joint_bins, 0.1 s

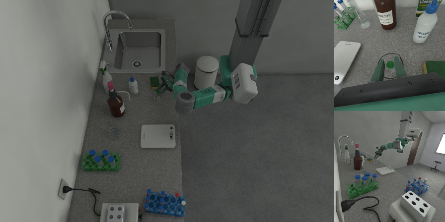R joints 53 104 98 136 -52 -101 58, -92 -450 1014, 29 -70 -65, -93 -38 0, 27. Torso joints 95. Base. Camera 974 -404 2329, -57 1 -82, 1 100 0

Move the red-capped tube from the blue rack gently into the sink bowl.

126 131 120 128 121 127 132 63 128 128 128 128
